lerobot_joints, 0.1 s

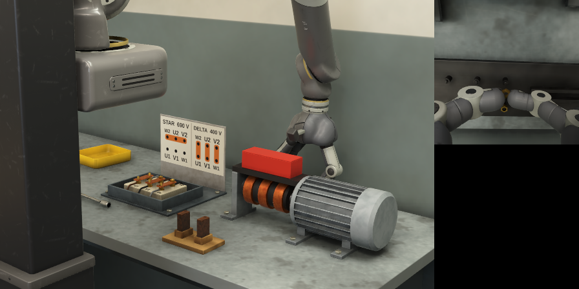R joints 21 69 22 84 -44 40 -85, 659 -54 54, 0 4 -100, 0 100 4, 2, tips 0 -15 158, 30 102 173, 0 11 161, -30 101 173. Torso joints 941. Base. Camera -714 -910 573, 74 62 -26, 64 -77 1
{"j1.pos": 21.3, "j2.pos": 68.6, "j3.pos": 21.8, "j4.pos": 83.6, "j5.pos": -43.9, "j6.pos": 40.2, "j7.pos": -84.6, "grip.pos": 2, "thumb_x.pos": 0.0, "thumb_y.pos": -14.6, "thumb_z.pos": 158.2, "index_x.pos": 30.3, "index_y.pos": 101.6, "index_z.pos": 173.0, "middle_x.pos": 0.0, "middle_y.pos": 11.2, "middle_z.pos": 160.6, "ring_x.pos": -30.3, "ring_y.pos": 101.0, "ring_z.pos": 173.4, "t1.pos": 941.3, "forward.pos": 0.0, "left.pos": 0.0, "turn_left.pos": 0.0}

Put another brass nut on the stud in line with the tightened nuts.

{"j1.pos": 22.2, "j2.pos": 64.3, "j3.pos": 23.5, "j4.pos": 86.5, "j5.pos": -44.2, "j6.pos": 42.5, "j7.pos": -88.1, "grip.pos": 0, "thumb_x.pos": 0.0, "thumb_y.pos": -11.7, "thumb_z.pos": 156.2, "index_x.pos": 30.3, "index_y.pos": 99.8, "index_z.pos": 173.5, "middle_x.pos": 0.0, "middle_y.pos": 6.0, "middle_z.pos": 157.4, "ring_x.pos": -30.3, "ring_y.pos": 99.4, "ring_z.pos": 173.5, "t1.pos": 941.5, "forward.pos": 0.0, "left.pos": 0.0, "turn_left.pos": 0.0}
